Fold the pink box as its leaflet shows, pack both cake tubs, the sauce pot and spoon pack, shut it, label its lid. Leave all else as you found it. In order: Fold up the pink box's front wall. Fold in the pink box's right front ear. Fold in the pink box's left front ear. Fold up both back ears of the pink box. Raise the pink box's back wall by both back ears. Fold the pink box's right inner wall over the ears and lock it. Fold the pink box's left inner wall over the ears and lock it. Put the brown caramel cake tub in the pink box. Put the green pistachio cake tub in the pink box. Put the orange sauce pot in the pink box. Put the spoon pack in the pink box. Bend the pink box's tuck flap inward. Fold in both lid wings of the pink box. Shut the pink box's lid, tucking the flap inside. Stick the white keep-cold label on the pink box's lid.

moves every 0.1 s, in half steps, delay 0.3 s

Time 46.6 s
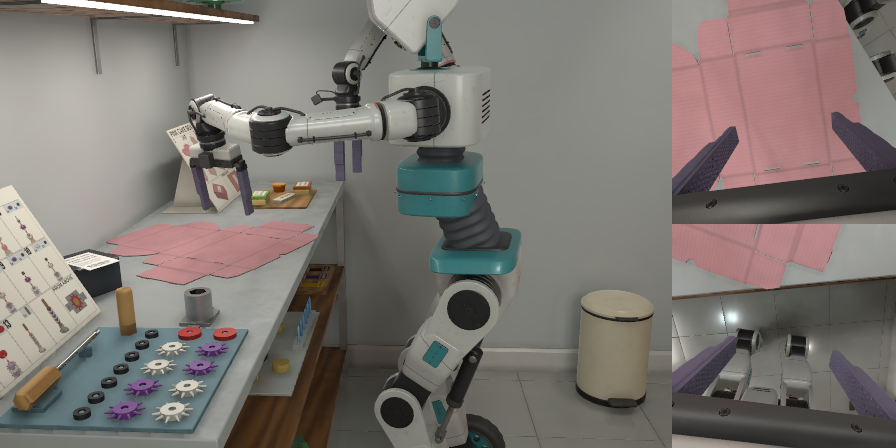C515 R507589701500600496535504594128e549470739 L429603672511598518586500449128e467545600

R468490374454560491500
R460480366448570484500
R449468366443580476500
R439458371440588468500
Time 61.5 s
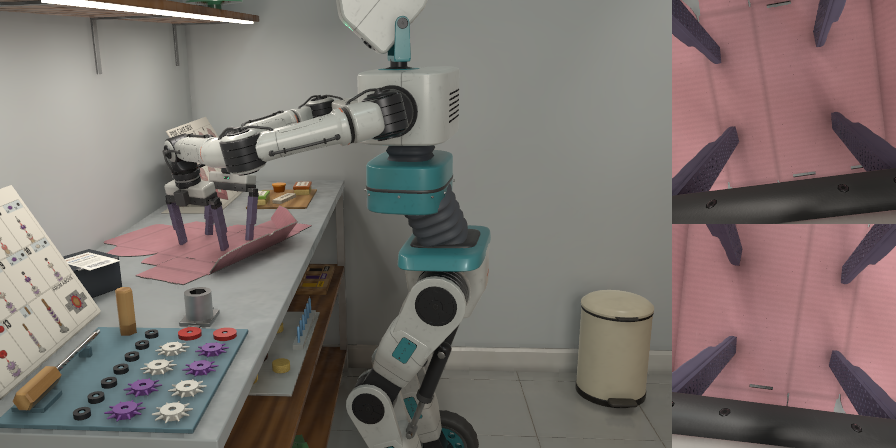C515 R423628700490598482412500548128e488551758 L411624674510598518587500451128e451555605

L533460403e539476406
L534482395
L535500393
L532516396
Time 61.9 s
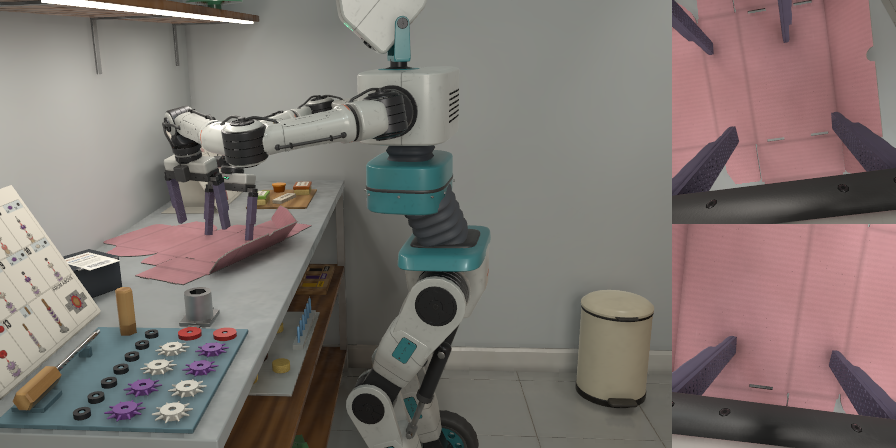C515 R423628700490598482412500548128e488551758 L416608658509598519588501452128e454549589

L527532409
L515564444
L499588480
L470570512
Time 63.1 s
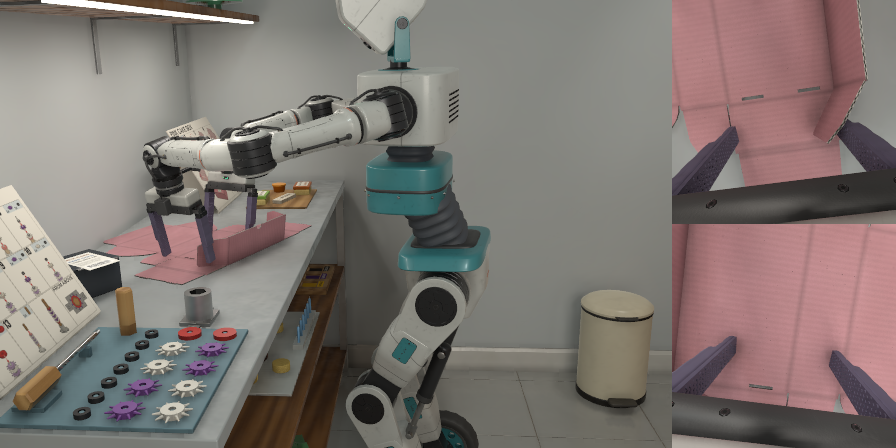C515 R423628700490598482413500548128e488551758 L408624643511598518587499452128e459553581

L557508552e501502498
L552506537
L535502526
L491498533
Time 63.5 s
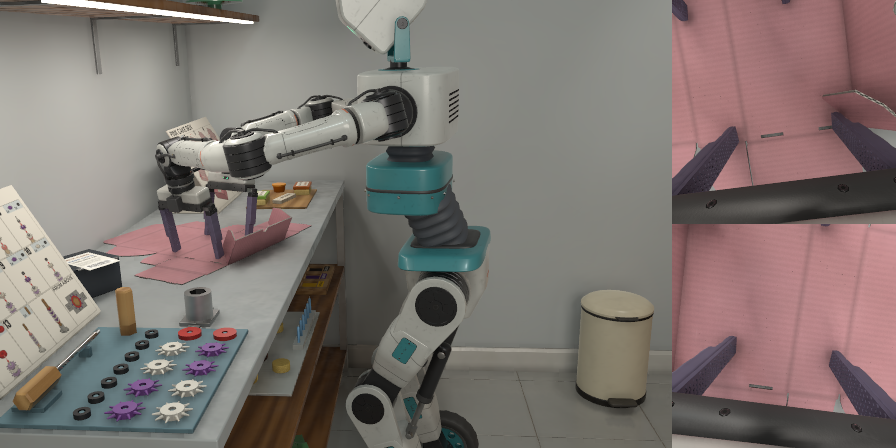C515 R423628700490598482413500548128e488551758 L413626658510598518587500451128e455555590

R500516504500502500494 L452490541501496498494
R500502517499516497500 L432482531497484497500
R500482532501534492483 L431476512493468495482
R502456550501552487500e502464522 L437468491491448496500
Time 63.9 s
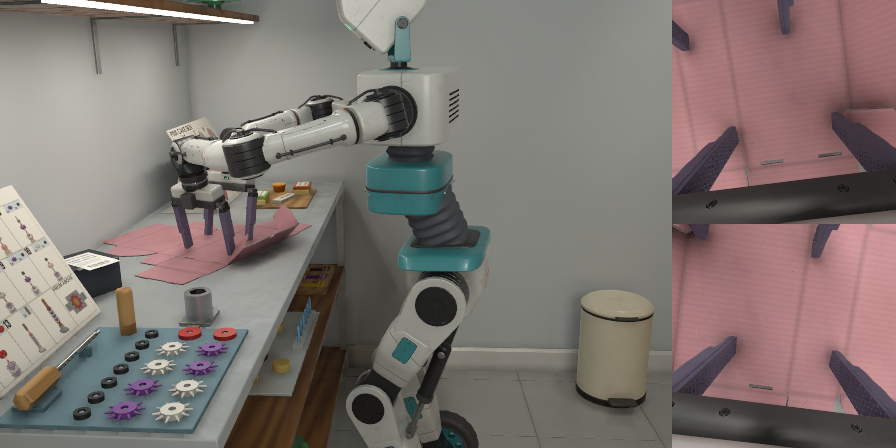C515 R423628700490598482412500548128e488551758 L416626666510598518588500452128e454555591

R504440557501566486494 L441464475487434495493e492470527
R504454551502572488500 L453472471487428495500e492472521
R504476540502574488495 L464484477488426498495
R503488536502574488500 L470492478490426498500
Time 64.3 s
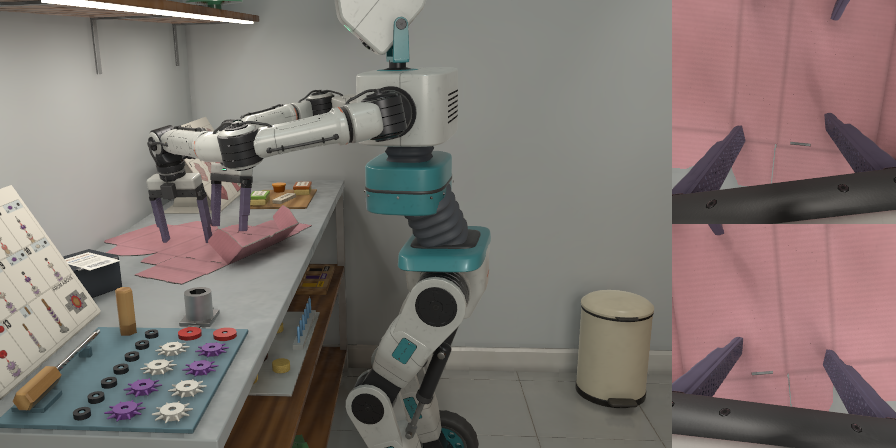C515 R423622708491598485431505572105e488547762 L401620667508598516598495481105e450553604

R502492533504574491495 L473492481490428498495
R502492533504572491500 L475490482490428498500
R502492533504572491495 L473490481490426498495
R502492533504574491500 L474492479490426498500
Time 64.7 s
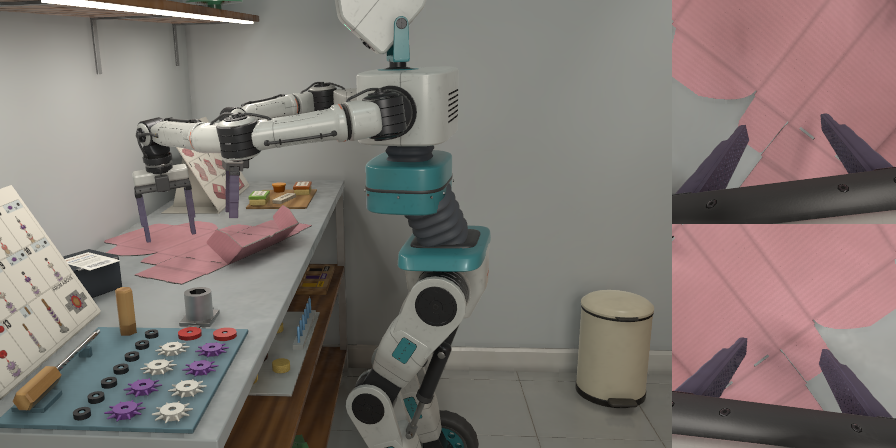C515 R424616717493599491482507598095e489542765 L393616661504599510592492537095e449548607

R504492529504568491500e497490501 L478494481492432499500e496486520
R502494518502542494500e500490500 L485496488494460500500
Re500494500 L495498496498488499500
hold
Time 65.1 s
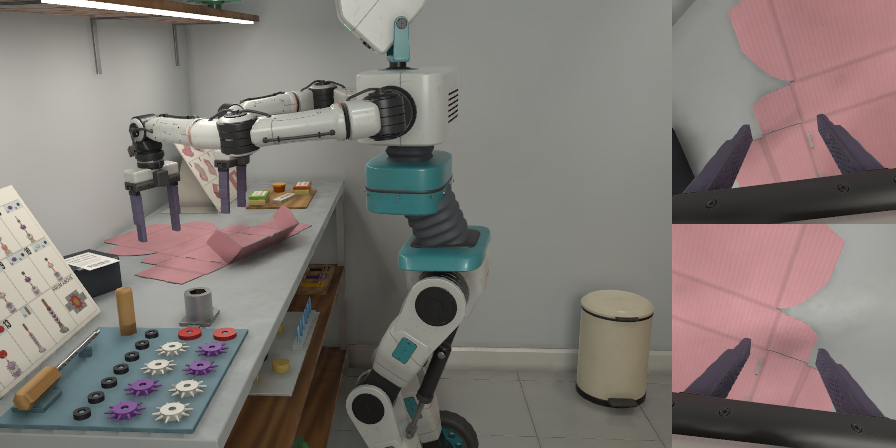C515 R424614724497600497537504593090e490541766 L388614657502600504558496581090e449547611

L500500500
hold
hold
R502500501
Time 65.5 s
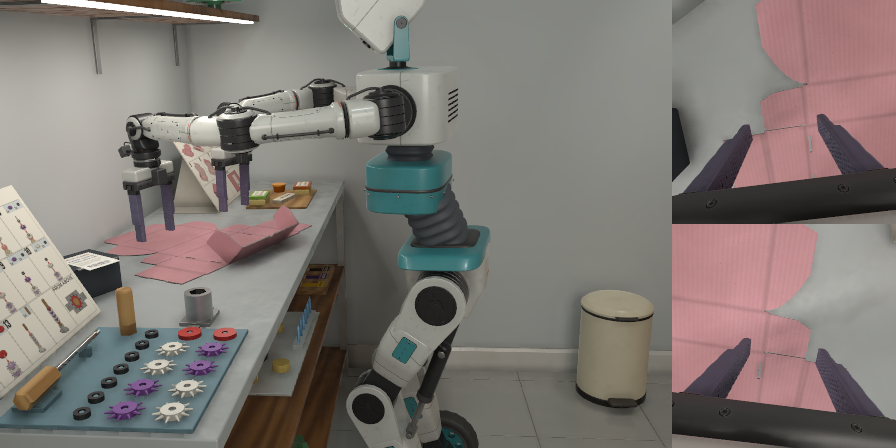C515 R424614726498600498548503588090e490540766 L386614656502600503548497588090e448545613

L500502500
hold
hold
hold
R504500500 L504500500
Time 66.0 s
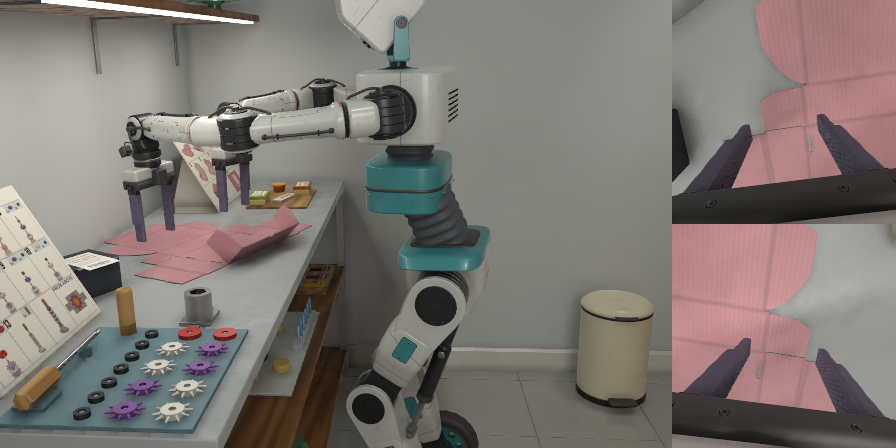C515 R425614726498600498548503588090e490539766 L386614656502600503548497588090e448545613

R510500497 L510500497 B503500500
R515500495 L515500495 B507500500
R517502494 L517502494 B510500500
R517502494 L517502494 B511500500
R515500495 L517500496 B509500500
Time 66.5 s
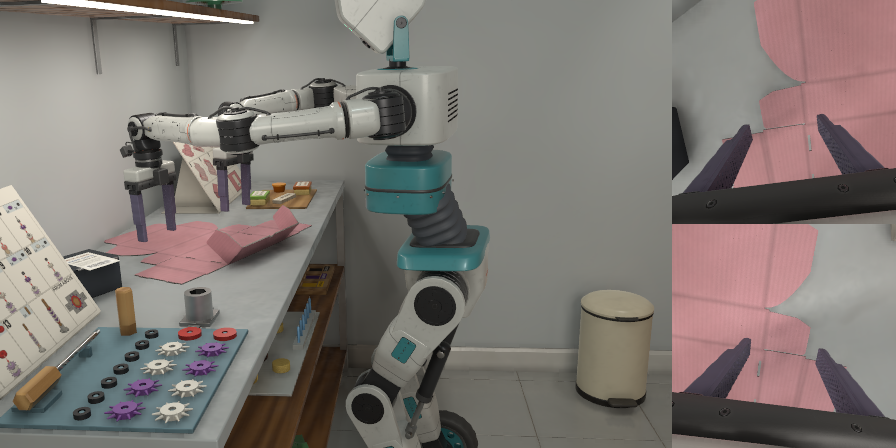C515 R425614726498600498548503588090e490539767 L387614656501600503548497587090e448546612

R510498497 L511500498 B506500500
hold
R503500499
hold
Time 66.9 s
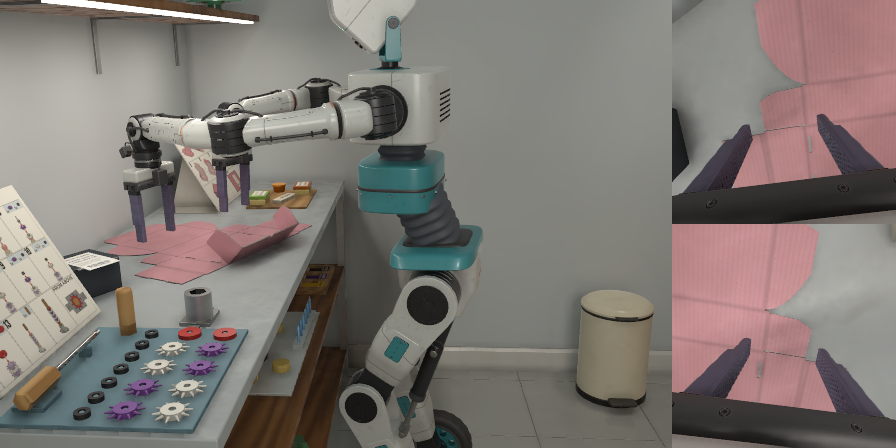C515 R424614726498600498548503588090e487539771 L387614656501600503548497587090e445546607

hold
hold
R498542506500502500500 L493542506
R495582509 L490582509500502500500
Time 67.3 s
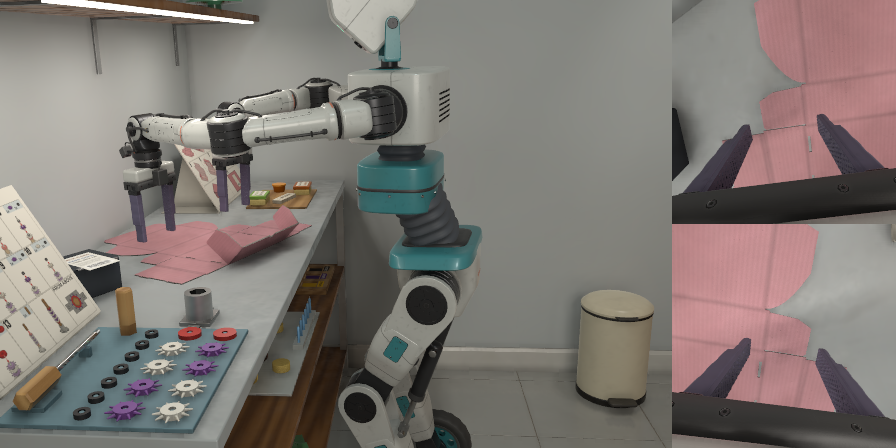C515 R425614726498600498548503588090e486539771 L387614656502600503548497587090e444546607

R495584507 L493584506
R497558501500500500490 L497558503499500502490
R500530496 L502530505
R497514492499500502500 L503514508
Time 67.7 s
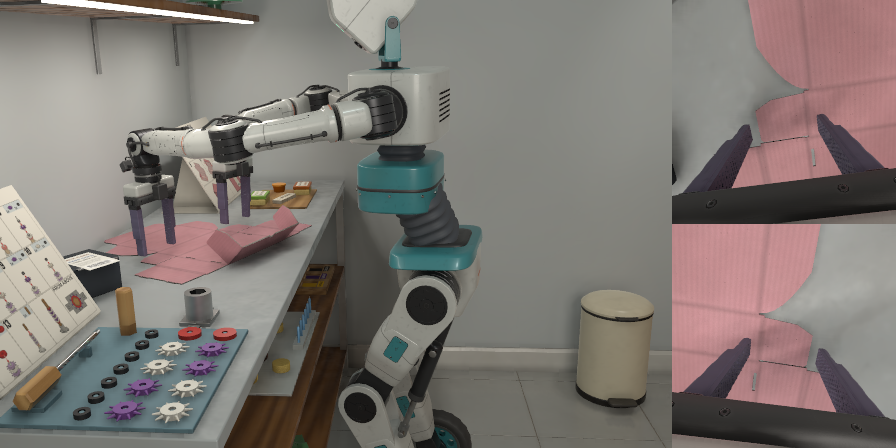C515 R424625727499600498549503587090e486544770 L385625657502600503549497587090e444551610

L503514508501500498500
R498514495498500499495
L501514503501500498495
hold
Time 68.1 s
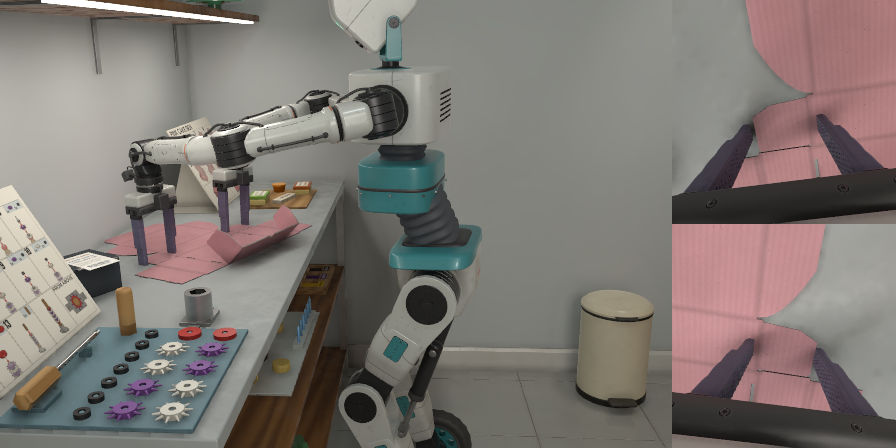C515 R424629726498600498549503587082e486548769 L385629658501600503549497587085e445554612

hold
hold
R497510492506500496500 L502510505492502503500
R497504492520500488500 L504504506480502512500
R495500490528500483500 L503500508473502515500
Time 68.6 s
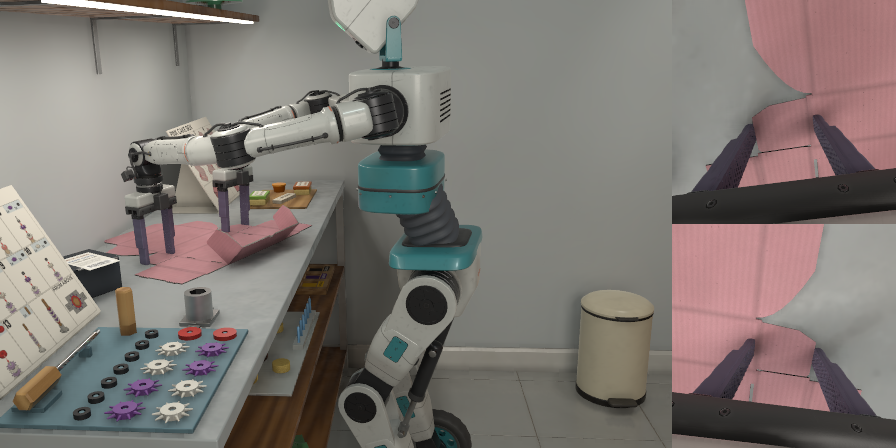C515 R424629727498600497549503587079e486548769 L385629658501600503549497587079e444554612

R494500489533500483500 L505500508468502516500
R492488486516500491500e482488437 L506488511482502508500e496482520
R491472484491500507500e501472520 L509472516509502493500
R490456477472500517500e516474570 L513456522528502483500
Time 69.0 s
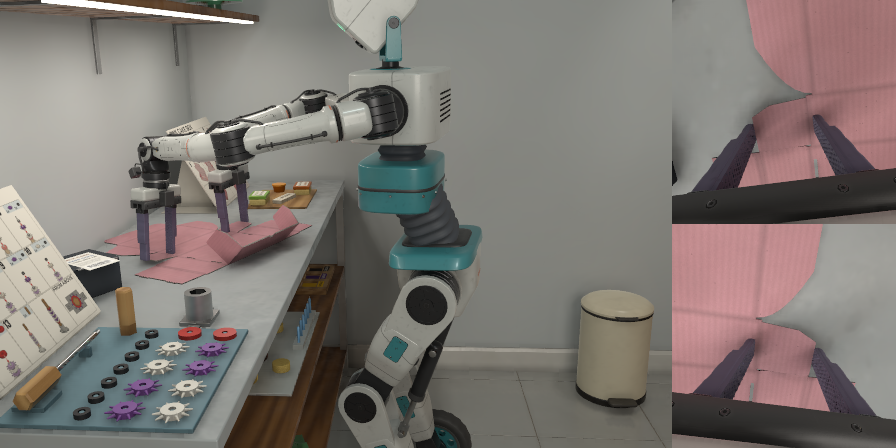C515 R424628727506599510549488587079e482547759 L385628658494599490548512587079e444552614

R487450472467500519500e526480577 L517452528533502481500
R484460468470500516500 L516462530530500484500
R483472466478498513500 L517476533522500487500
R493492480484498509500 L510496519514502491500
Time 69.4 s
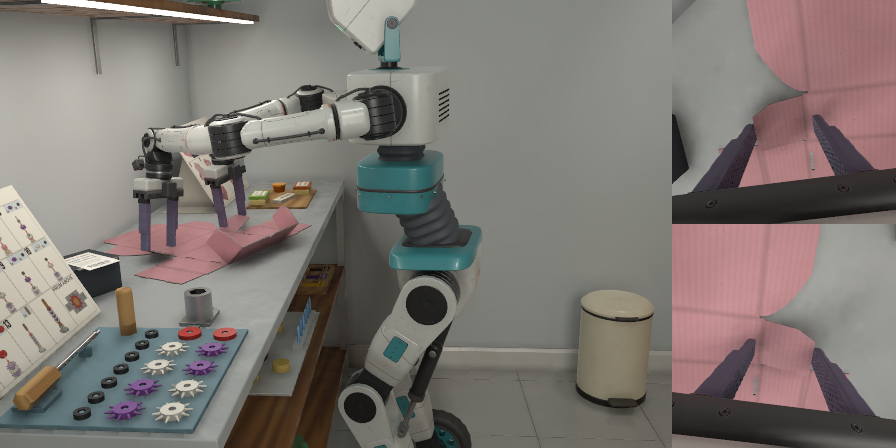C515 R423622725505599509549489587078e481543759 L386621660495599491549511587078e443549614

R507516509488500504500 L495518492511502494500
R518536526490500503500 L485536473508500495500
R517542528492500503500 L483542472508500495500
R512538520492500503500 L488540480
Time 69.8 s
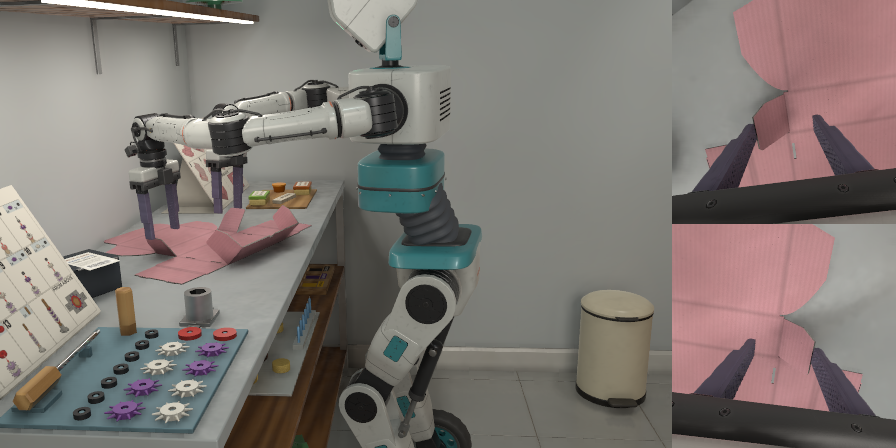C515 R421615721496600495549507587078e485541767 L388615663503600506549494587078e444547611

R505536508495500502500 L497536492505500498500
R500526496 L503528503
R494514487 L506514511
R489492483497500501493 L509492516500500500493
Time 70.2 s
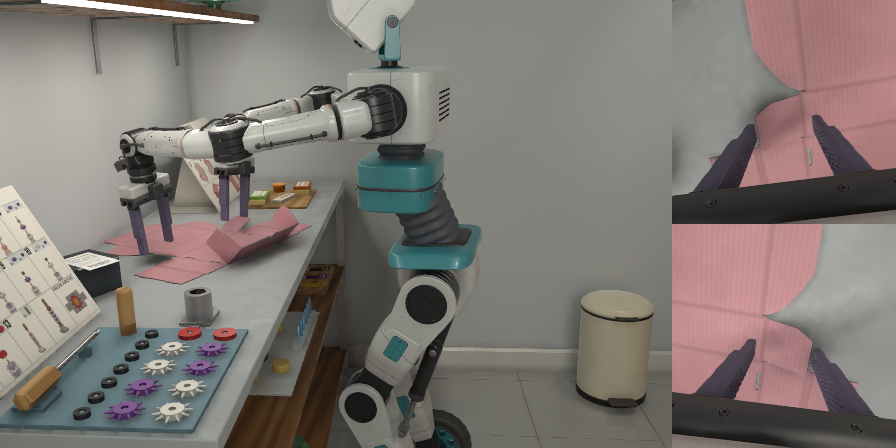C515 R424623727494599489549512587077e489546776 L385623658506599511549488587077e444551610

R489468483497500503500 L510468519503500499500
R487456478494500504477e493478495 L512456524506500496477
R487458473492500503500e495476496 L516458525508500495500
R483466467492500505496 L519466533508500495496
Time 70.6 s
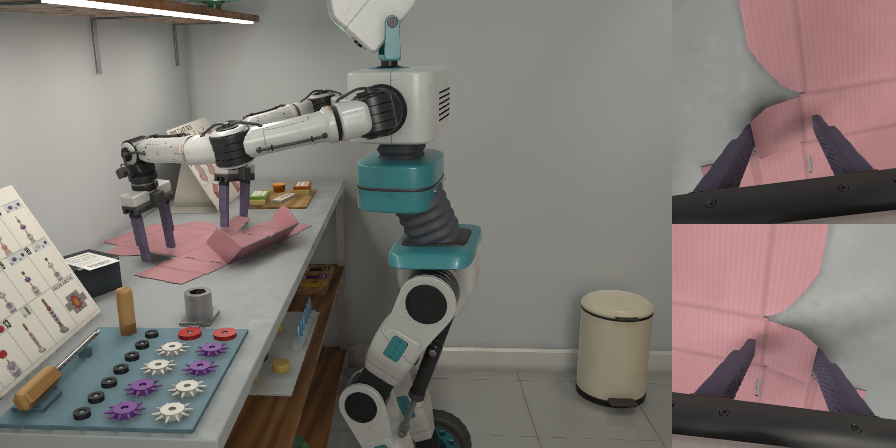C515 R423626725494599488548514586077e489548775 L386626659507599512548487586078e445553611

R474474456489500506500 L524474544511500494500
R472486451487500506500 L528486549514500492500e501500503
R474498456486500508500 L526498544514500492500e502504501
R477510459486500509500 L523510539514500492500e500512504
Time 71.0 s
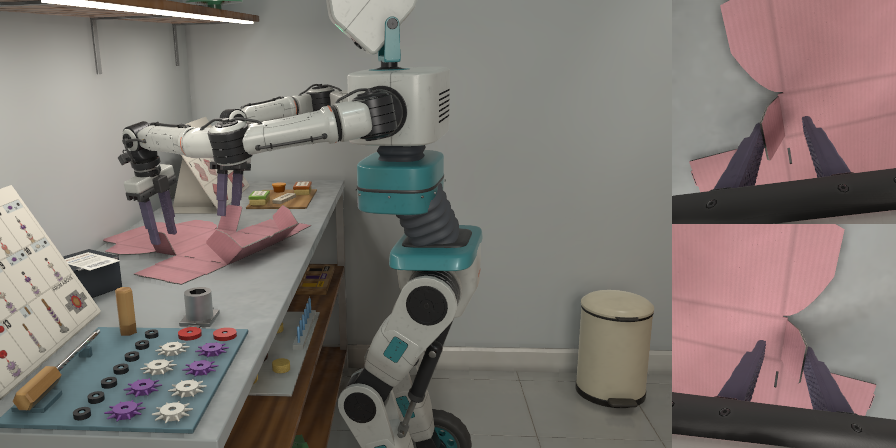C515 R420617719490598483548520585050e488544774 L389617665510598517548480586051e444551610

R480520464486500509500 L522520537514500492500
R482528469489500506500 L517530533512500492500
R486538475492500505500 L513538527511500494500
R492522486497500501500 L508520514502500501500
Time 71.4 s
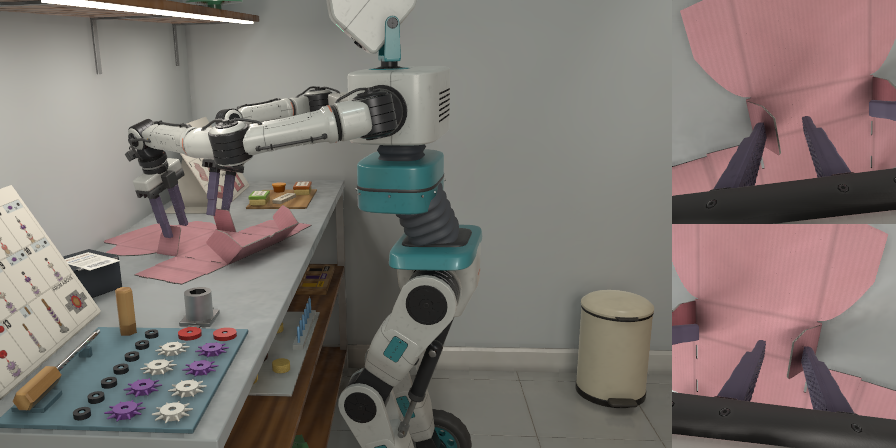C515 R414616709485595473547531583050e486546770 L395616675515595527547469583051e444552611

R503482503511500494500 L498482495488500508500
R509460514521500491500 L491460484480500512500
R511470521521500489500 L489472479479500511500
R512486524520500488500 L487486478481500510500
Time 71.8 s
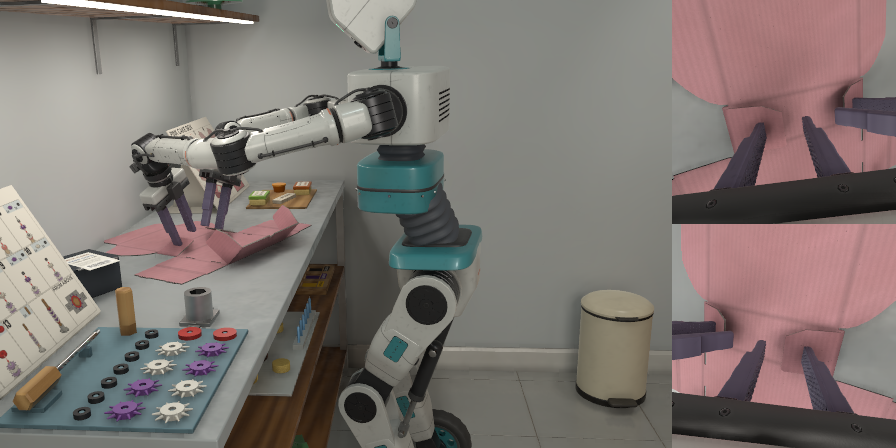C515 R411622704482593467546537581050e486551767 L398622681518593532545463581051e445556612

R512490524517500489500 L485488477484500509500
R520498536520500488495 L480498462479500511495
R533520558527500485500 L467518442473500515500
R530526555524500488500 L470526445476500512500
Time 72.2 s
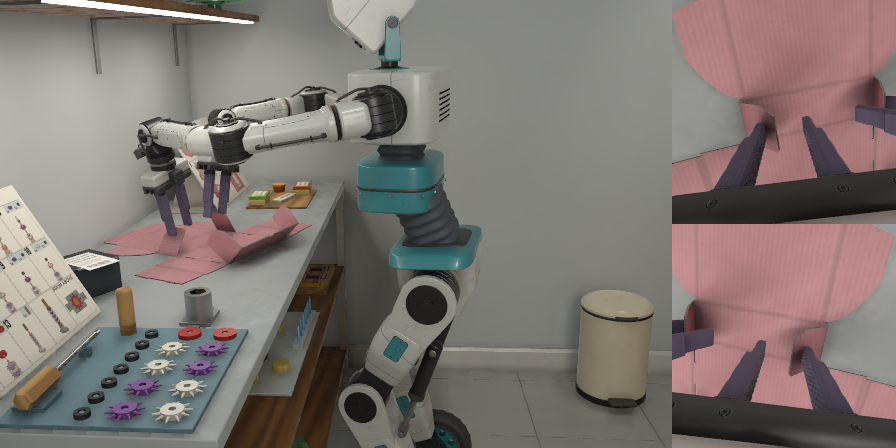C515 R413616708490598482548521585050e483544762 L396616677510598518548479585051e444551613

R515514527511500494500 L485514473
hold
L500500500
R501500498500500500460 L500500500500500500460
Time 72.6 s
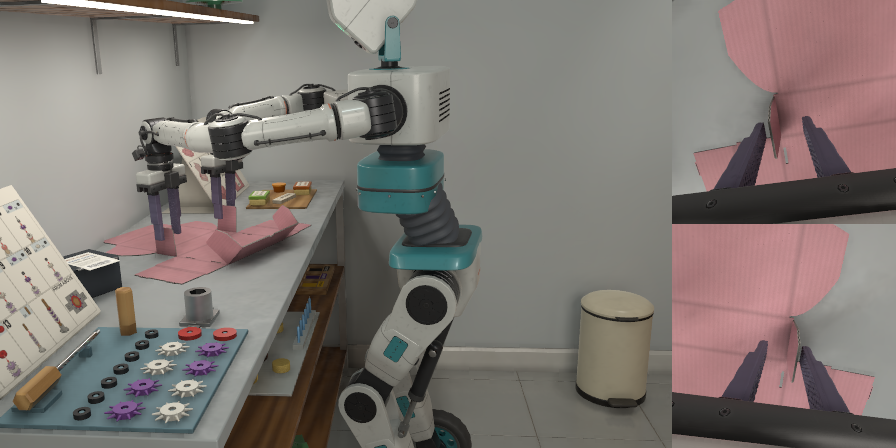C515 R419618718499600499549502587045e482543760 L390618666501600501549499587050e444549613

R500500500500500500460 L500500500500500500460
R500500500500500500475 L500500500500500500475
hold
hold
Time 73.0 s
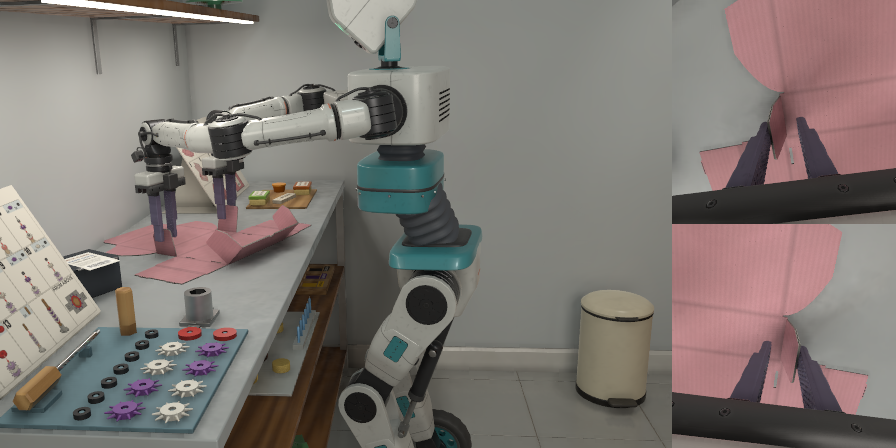C515 R420619719500600500549500587025e482543760 L390619665500600500549500587025e444549613

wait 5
R503496497508500512500e507482516 L503498497506500513500e505492455
R508492497514500525500 L508494495513500527500
R511492500516498530500 L514494497516500530500
R509494510515496527500 L516494504517498528500
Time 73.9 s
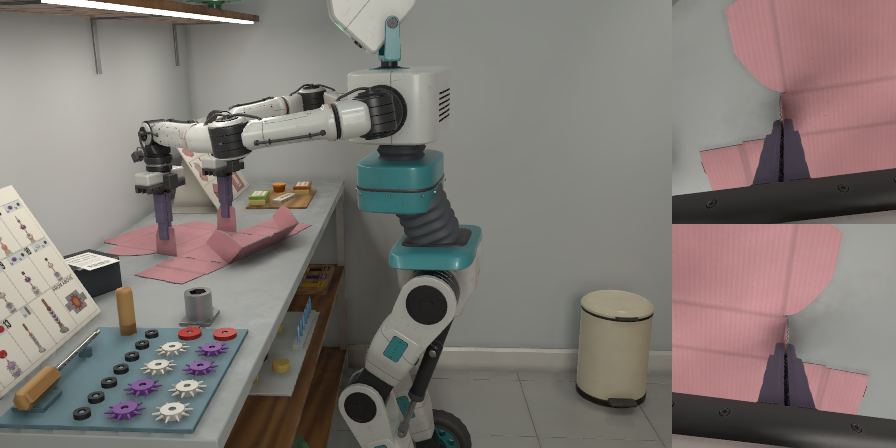C515 R420619719500600500549500587002e482543760 L390618665500600500549500587002e444549613

R508494524515494527500 L519496516517494528500
R506494534517492528500 L523496524515492527500
R503496542517492528500e520478536 L523498530514492529500
R502496544514490529500 L524500533514492529500
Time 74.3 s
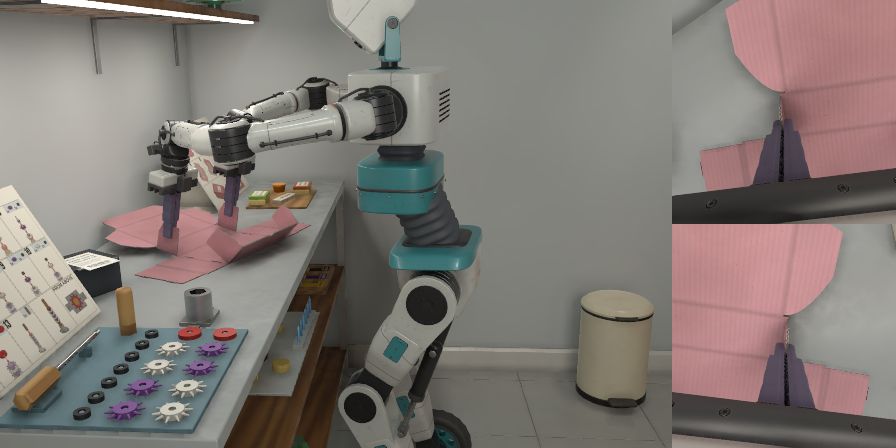C515 R422617719479597511548501588002e485538767 L392617665479597511548501588002e447549595

R503496546514490529500 L525500535513490528500
R502498550514490529500 L528500539513490528500
R503500548513490528500 L526502538513490528500
R504500545512490530516 L525504535510490530500
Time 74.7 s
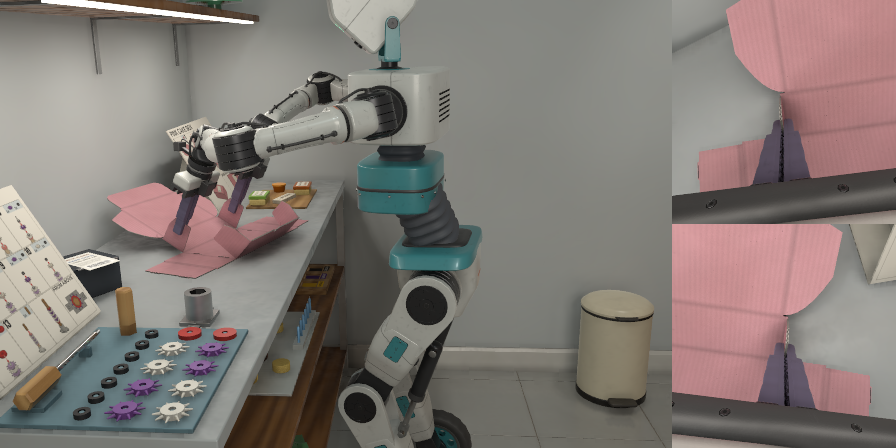C515 R423616727457589519541501591002e489534776 L397616671457588519541501591002e451552588

R505500543512492530500e524512531 L526502534509492531500
R504500538510492530500e525516529 L524502531510492530500
R504500523508496518500e513510516 L515502521506496517500
R502500505502498505500
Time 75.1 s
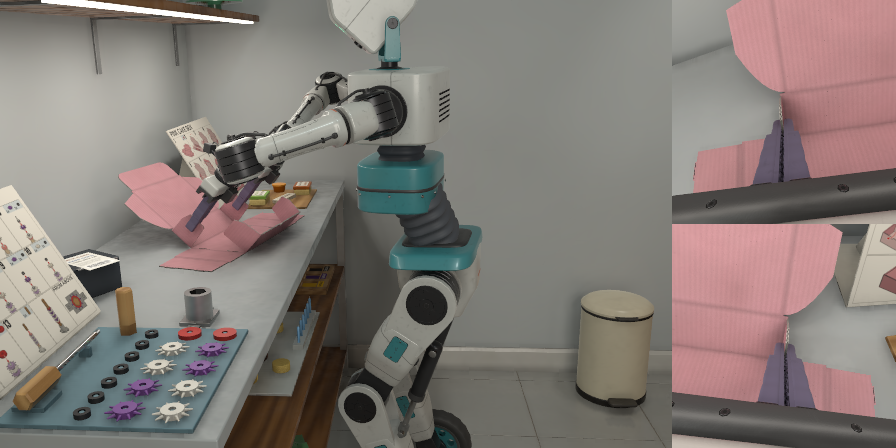C515 R424616737438575522533500594002e496535785 L403615680437575522533500594002e451558590

L497500501502500501500
R500504500500500496500
R499508502492500471500e504488501
R501508503485502445500e508492507
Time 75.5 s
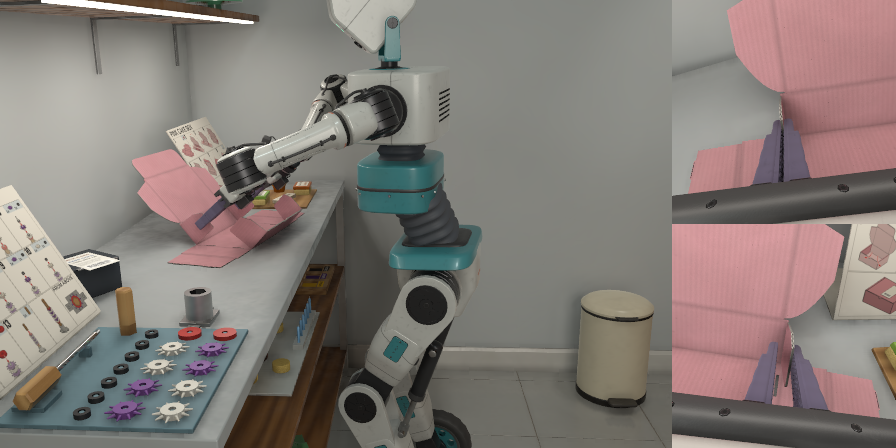C515 R425615743427564522530500596018e499537789 L407616684427565523530500595002e451563594

R504506500479500434500e499500497
R508506497477500431500
R508504495479500432500
R509500493478498436482
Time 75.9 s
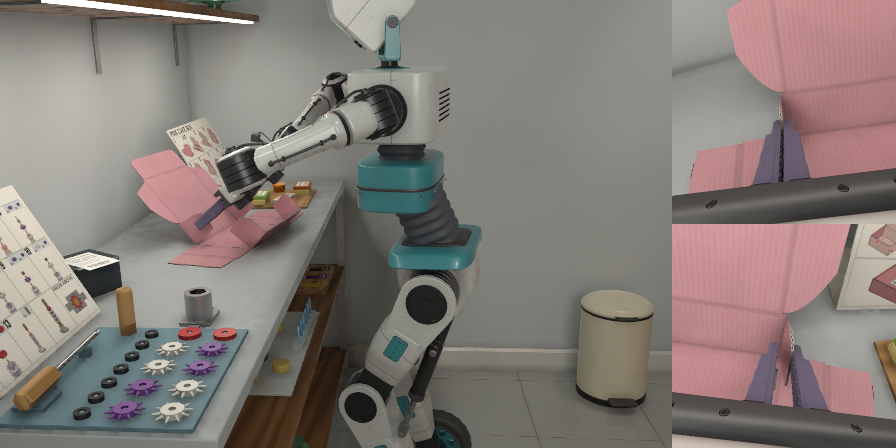C515 R425617743443580519531499595018e500536790 L407616684427565523530500595002e451563594

R509500493481498445500
R508498497486500454500
R505496498488500459500
R503496499490500470500
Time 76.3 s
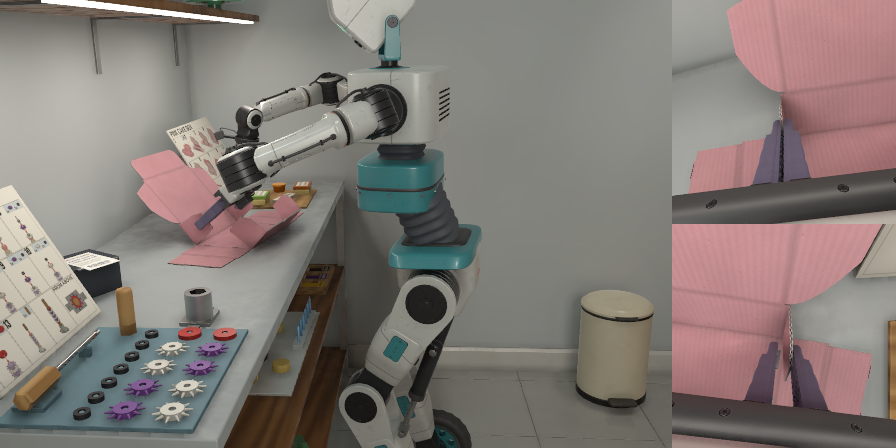C515 R426618742490599504530499595018e494536783 L407616684427565523530500595002e451563594

hold
hold
hold
hold
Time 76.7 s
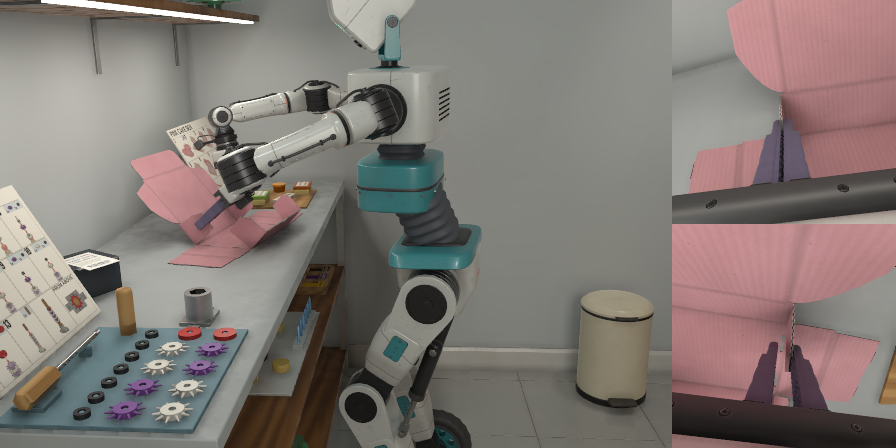C515 R428617741521598493529501596018e485541768 L407616684427565523530500595002e451563594

hold
hold
hold
L500500500502500501516
